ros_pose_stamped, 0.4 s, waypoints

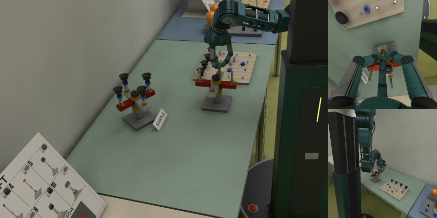R 52 325 148, 0 0 -100, -84 -54 0, 8, tips 0 -10 152, 12 7 153, -11 6 153. Base. Camera -1213 316 877, 79 15 -59, 10 -99 -12
pose: {position: {x: 0.0517, y: 0.3255, z: 0.1475}, orientation: {x: 0.877, y: -0.480, z: -0.002, w: 0.002}}
gripper: {position: 0.0082}
thumb: {thumb_x: 0.0000, thumb_y: -0.0100, thumb_z: 0.1524}
index: {index_x: 0.0123, index_y: 0.0071, index_z: 0.1526}
middle: {middle_x: -0.0111, middle_y: 0.0064, middle_z: 0.1526}
base: {forward: 0.0000, left: 0.0000, turn_left: 0.000}

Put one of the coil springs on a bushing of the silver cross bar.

pose: {position: {x: 0.0517, y: 0.3254, z: 0.1373}, orientation: {x: 0.877, y: -0.480, z: -0.002, w: 0.002}}
gripper: {position: 0.0000}
thumb: {thumb_x: 0.0000, thumb_y: -0.0016, thumb_z: 0.1483}
index: {index_x: 0.0009, index_y: 0.0005, index_z: 0.1464}
middle: {middle_x: 0.0004, middle_y: -0.0003, middle_z: 0.1462}
